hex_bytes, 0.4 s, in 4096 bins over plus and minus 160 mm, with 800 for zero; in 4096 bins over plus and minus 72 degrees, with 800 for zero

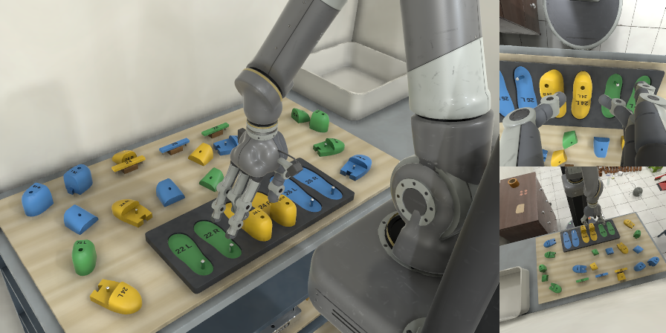R 43 669 791, 1 100 1, -76 1 -65, 59, tips 0 -43 176, 30 99 176, 0 40 178, -30 90 179. Base. Camera 781, 2 59 81, 100 -3 0

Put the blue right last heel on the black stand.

6FD8D278D7E880E8609B28008008008008257E980080080080078C816800800800
